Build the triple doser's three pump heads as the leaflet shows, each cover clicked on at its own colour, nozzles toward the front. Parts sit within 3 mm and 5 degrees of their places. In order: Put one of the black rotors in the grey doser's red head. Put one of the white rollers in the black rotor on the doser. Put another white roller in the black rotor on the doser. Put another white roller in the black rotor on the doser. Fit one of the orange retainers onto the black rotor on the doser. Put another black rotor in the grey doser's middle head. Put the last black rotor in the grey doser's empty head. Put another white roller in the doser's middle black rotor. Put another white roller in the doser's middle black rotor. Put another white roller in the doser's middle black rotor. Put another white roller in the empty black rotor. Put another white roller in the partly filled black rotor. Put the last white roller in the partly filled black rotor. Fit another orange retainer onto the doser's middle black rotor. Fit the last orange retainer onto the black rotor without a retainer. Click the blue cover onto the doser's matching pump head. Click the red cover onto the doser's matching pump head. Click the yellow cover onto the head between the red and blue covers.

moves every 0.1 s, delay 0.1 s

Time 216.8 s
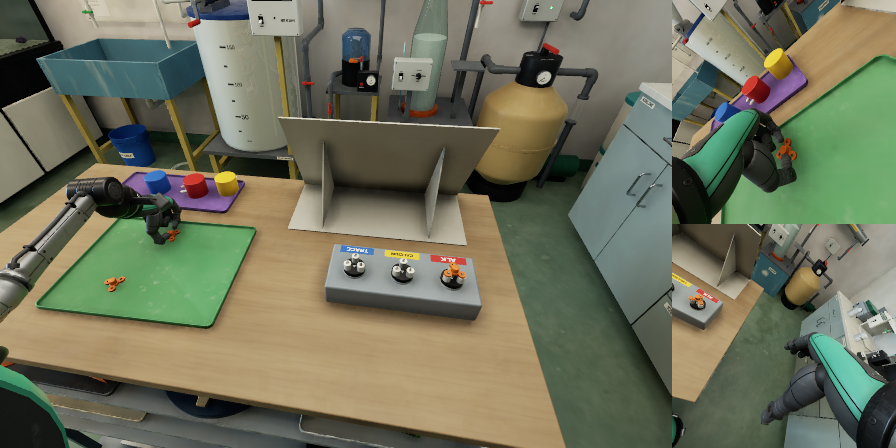C541 R602565290500600500531500595096t515488623i521606624m504606625r487607622l472604602e614509184 L401627391500600500487500401009t517470606i518436608m506457574r490460566l479461560e398575284 E517539

Li500505500
Lt500499500i500505500
Lt501498500i501505500
Lt501497500i501505500
Lt500496500i500505500
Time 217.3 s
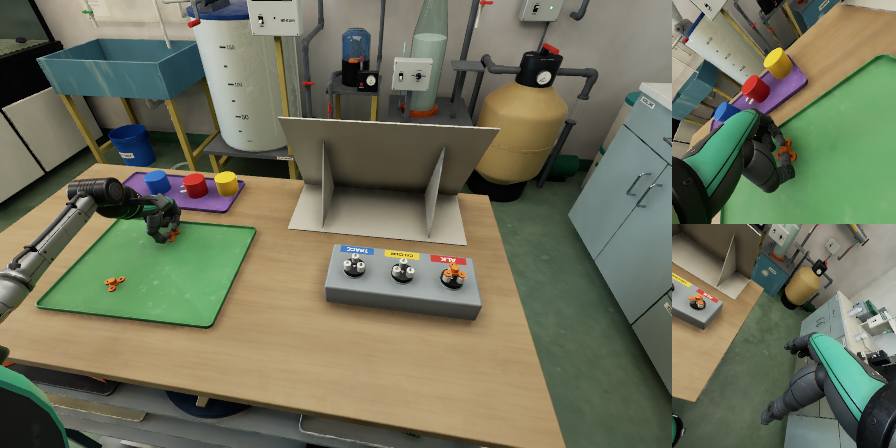C541 R602565290500600500531500595096t515488623i521606624m504606625r487607622l472604602e614509184 L401628391500600500487500401002t518467607i518443608m506457574r490460566l479461560e398575284 E517539

Lt500500499i500501499
Lt500497497i501503497m500500498r500500498l500499498
L500500500t500495496i501506495m500500497r500500497l500500497
L501494500m500500497l501500497
L503488499t500495498i501506497m500500497r500500497l501500497
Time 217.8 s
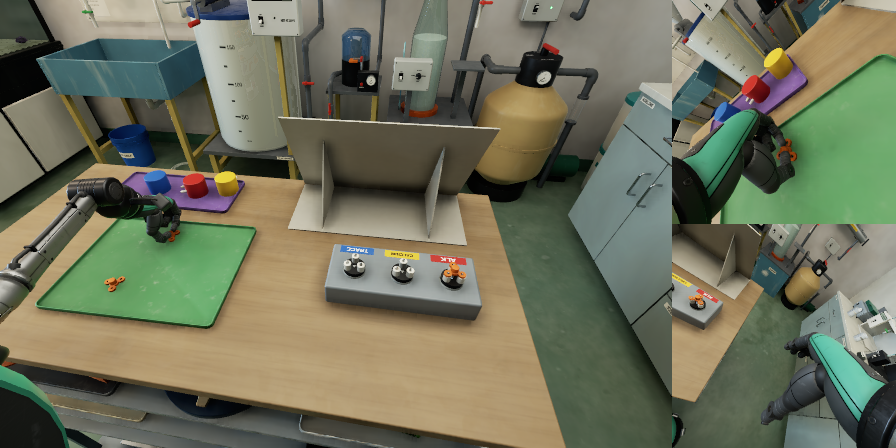C541 R602565290500600500531500595096t515488623i521606624m504606625r487607622l472604602e614509184 L401627391500600500487500401001t518466606i518443608m507457572r490460564l479461558e399575284 E517539

L513483496501499500500t500497499i501504498m500500497r500500497
L525480492501497499500t500498499m500500497l500500498
L537480488500496500500m500500497r500499498l500499498
L545481485500495500500t500497499m500500497r500499498
L550484484500495500500t500496498i501505497r500499498
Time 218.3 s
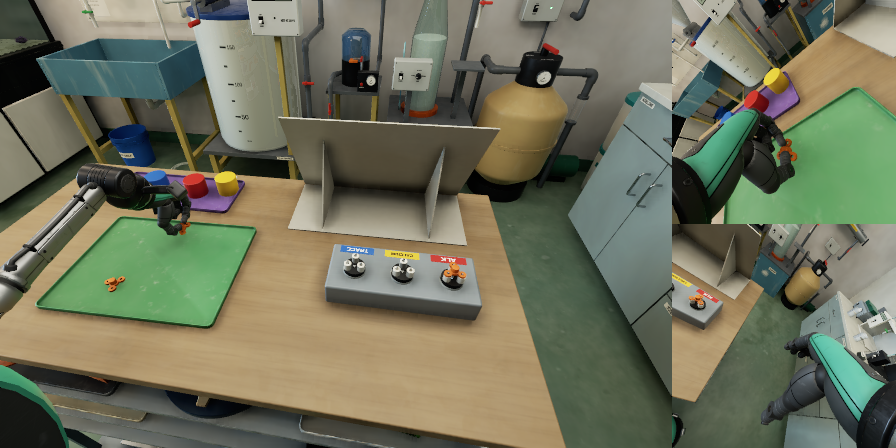C541 R602565290500600500531500595096t515488623i521606624m504606625r487607622l472604602e614509184 L414618387500600501491501400002t518466606i519443608m507456567r490459560l479460554e396575280 E517539

L552485484500495500500i501506497m500499497r499499498l500499498
L552487484499495499500t500495498r499499498
L552488484499495499500t501494497i501507496m500499498r500499498
L552489484500495500500r500499498l500499499
L552489483500495500500m500500499l500499499
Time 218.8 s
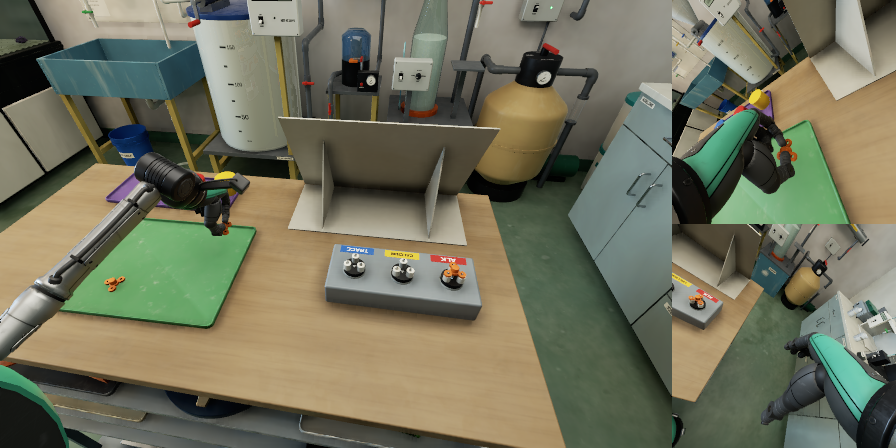C541 R602565290500600500531500595096t515488623i521606624m504606625r487607622l472604602e614509184 L442610377500600500501500400002t518466606i519443608m507455564r490458557l479459552e400580280 E517539

L552489483500494500500t500494497
L552490483500494500500
L552492483500495500500e528509515
L553493483499495500500e531507515
L553493483499495500500
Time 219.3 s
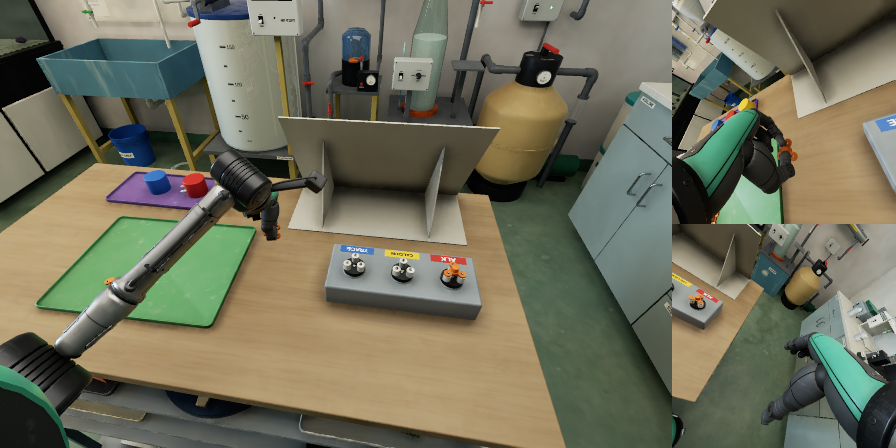C542 R602565290500600500531500595096t515488623i521606624m504606625r487607622l472604602e614508184 L470605367500600501512501401002t518466606i518443608m507455563r490458556l478458551e414586285 E517539

L553492483500495499500
L553494483500495499500
L552495483500495500500
L552496483500495500500
L553497483500495500500
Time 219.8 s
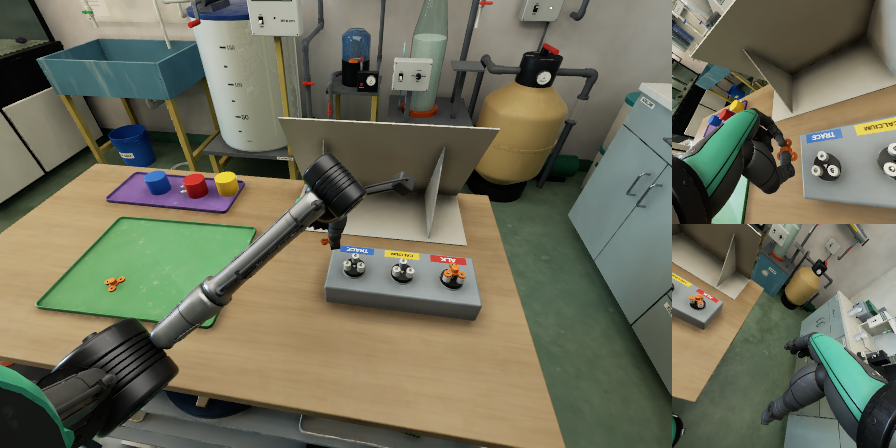C541 R602566290500600500531500595096t515488623i521606624m504606625r487607622l472604602e614509184 L499602358500600500522500402002t518466606i518443608m507455563r490458556l478458551e435590292 E517539

L553498483500495500500e544496506
L551500483500495500500e542494504
L544504485500496500500
L535507488500497500500
L520510493
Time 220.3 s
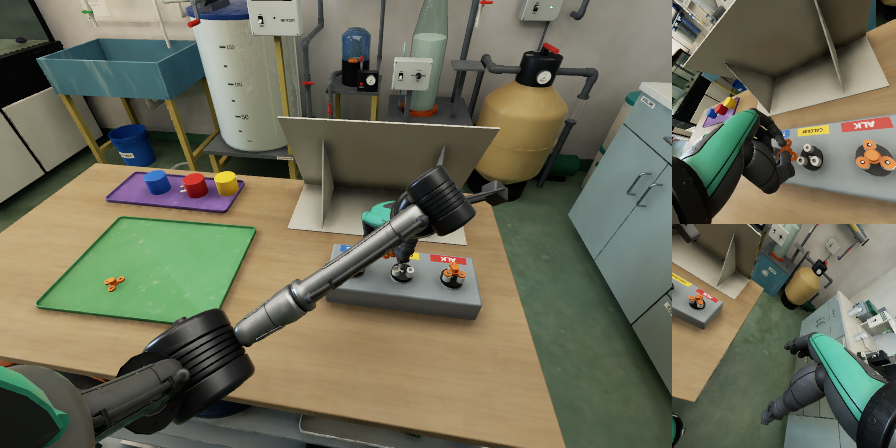C542 R602565290500600500531500595096t515488623i521606624m504606625r487607622l472604602e613509184 L525603349499600500530500405002t518466606i518443608m507455563r490458556l478458551e458588293 E517539

L509510497500500499500
L502506499t500495498i501506497r500499499
L500502500t500497499i501504498r500499500
Lt500498499m500500501r500500501l500501501
Lm500500502r500501502l501501502
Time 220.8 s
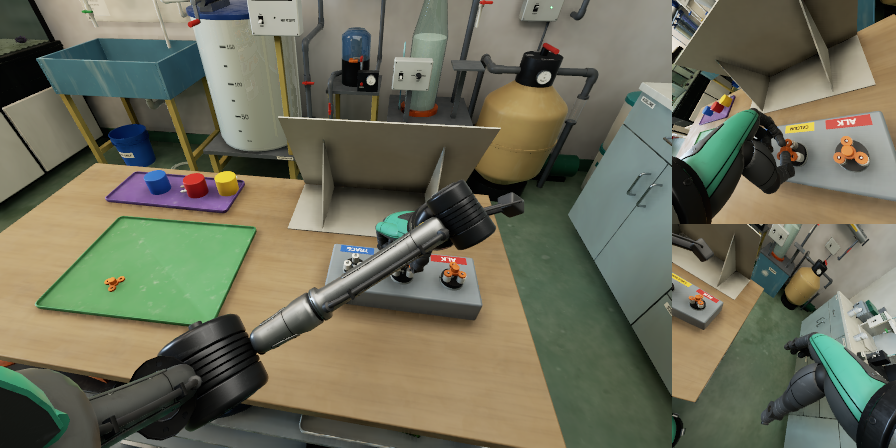C542 R602565290500600500531500595096t515488623i521606624m504606625r487607622l472604602e614508184 L530606347500600500531500405002t518466607i519443608m507455563r490457556l478458551e463588292 E517539

Lm500500503r500501502
L499500501500499500500r500501502
L498502501500497500500
L499504501
L500505500
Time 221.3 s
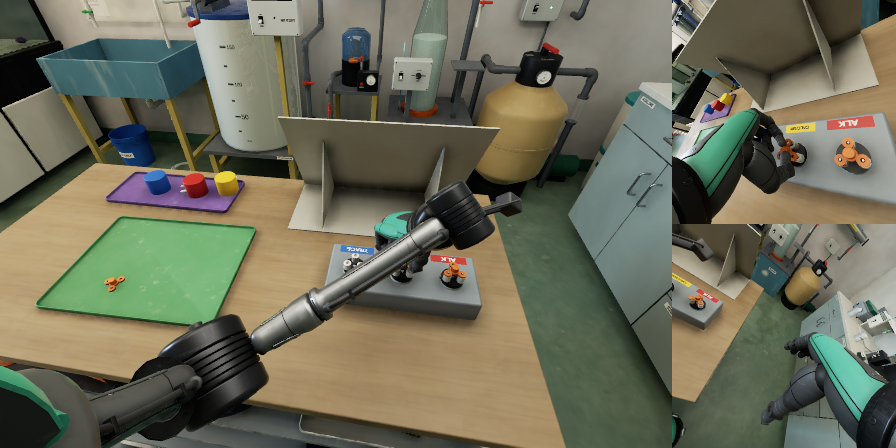C542 R602565290500600500531500595096t515488623i521606624m504606625r487607622l472604602e614509184 L529607348500600500533500406002t518466607i519443608m507455566r490458559l479459553e463588292 E517539

L500505500
L500505500
hold
hold
hold
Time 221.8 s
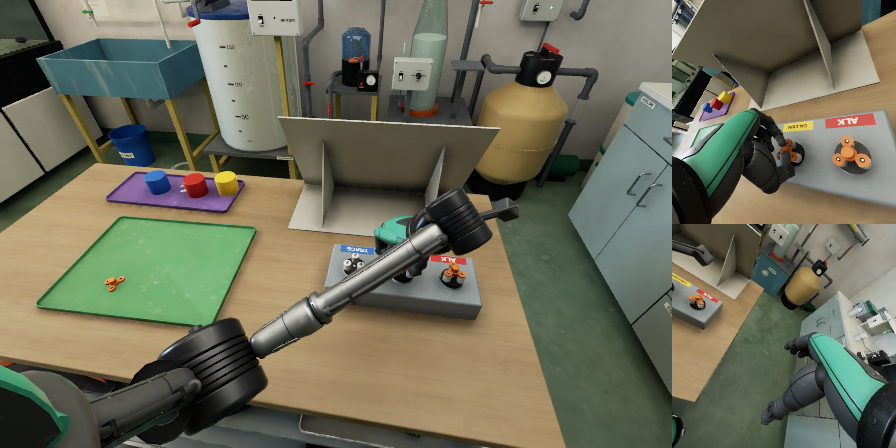C542 R602565290500600500531500595096t515488623i521606624m504606625r487607622l472604602e614508184 L529609348500600500534500406002t518466607i519443608m507455566r490459559l479459553e463588291 E517539

L500500500
Li500503498l500500501
Lt500499500i500501500l500500501
L500499500t500501500i500499500l500500499
Lt500502500l500500499
L500499500t500503500i500498500
L500498500t500503500i500497500
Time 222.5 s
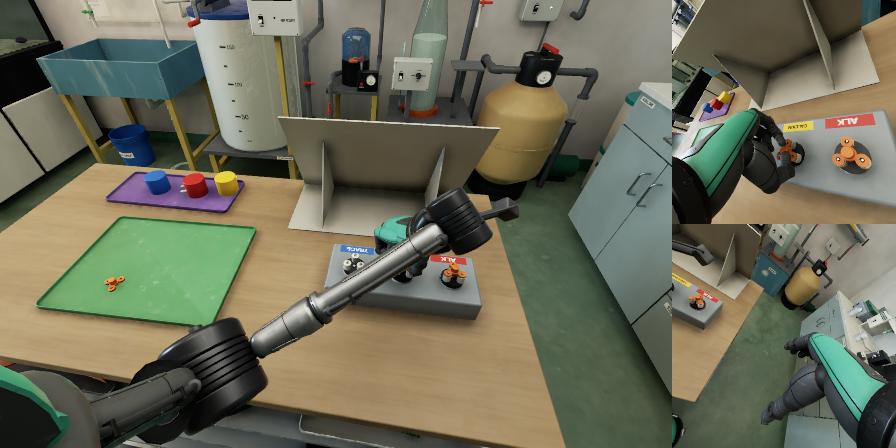C542 R602565290500600500531500595096t515488623i521606624m504606625r487607622l472604602e614509184 L529609348500600500533500406003t518467607i519442608m507455566r490459559l478459553e463588291 E517539

L499496500t500506500i499491499m500501504r500500502l501501502
L498492500t500504500m500501505r500502503l500501504
L495490500m500500506r500502504
L484489500500502500500m500500504r500502503l500500503
L471490501500504500500m500500503r500500502
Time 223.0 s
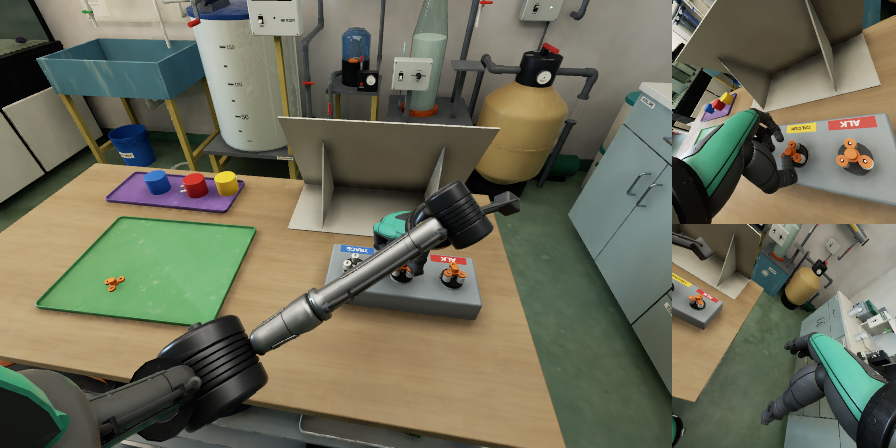C542 R602565290500600500531500595096t515488623i521606624m504606625r487607622l472604602e613509184 L528606348500600500533500406013t518473607i518434607m507456571r490460562l478460556e463588292 E517539

L457493502500505500500r500500502l500500502e461506501
L449496502499506500500
L446498502499507500500
L445500502500507501500r500499501l501501501
L445501503500507501500
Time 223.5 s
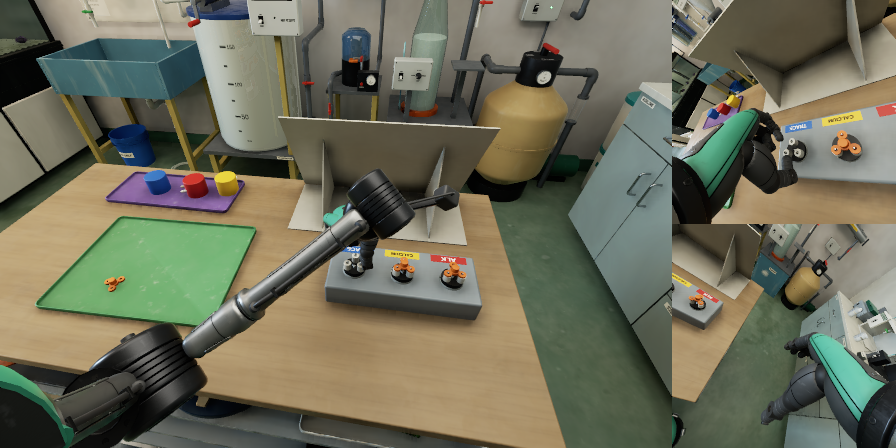C542 R602565290500600500531500595096t515488623i521606624m504606625r487607622l472604602e614509184 L505603349501600500523500403014t518473607i518433607m507456574r490461565l478460559e441592290 E517539

L446503503499507500500
L446504502499507500500e447492481
L445504502500507500500
L445505502500507500500
L445506502500507501500
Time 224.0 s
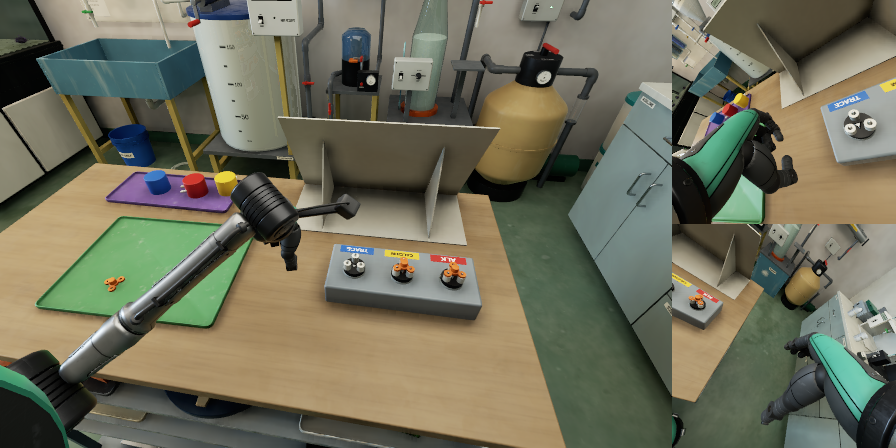C542 R602565290500600500531500595096t515488623i521606624m504606625r487607622l472604602e614509184 L475604351500600500510500401014t518473607i518433607m507456574r490460566l479461560e412589280 E517539

L446506502500507501500
L446506502500507500500
L446506502500507500500
L446507502500507500500
L445508503499507500500
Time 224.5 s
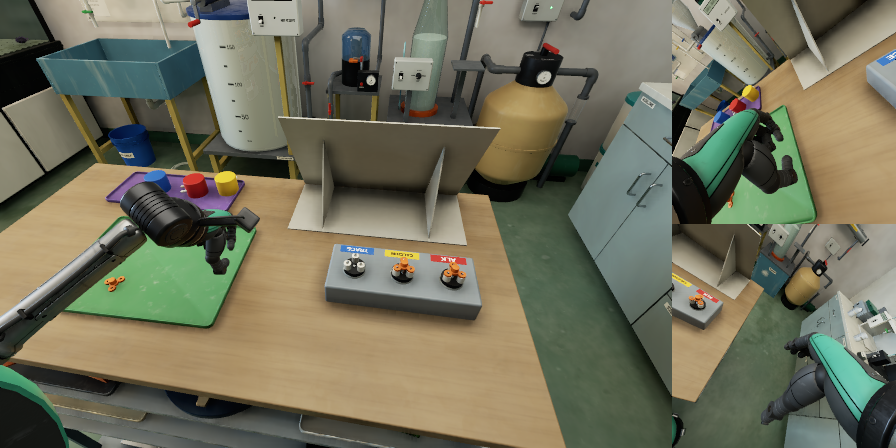C542 R602565290500600500531500595096t515488623i521606624m504606625r487607622l472604602e614509184 L446608352500600500496500400014t518473607i518433607m507456574r490460566l479461560e390578264 E517539

L445509502499507501500
L446509502500507501500
L447510502500507500500
L446512502500507500500
L446513502500507501500
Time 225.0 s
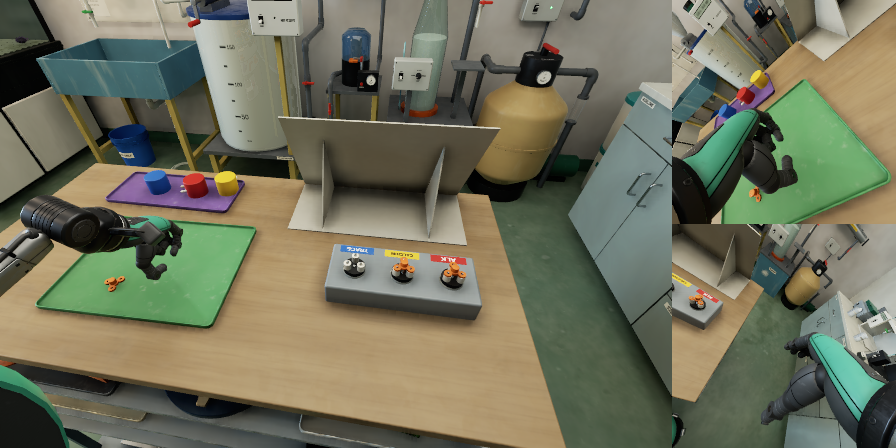C541 R602565290500600500531500595096t515488623i521606624m504606625r487607622l472604602e614509184 L416613354501600500483500402014t518473607i518433607m507456574r490460566l479461560e384573251 E517539

L448514502500507501500
L451515502500506500500
L458517501500505500500
L468518501500504501500
L483517500
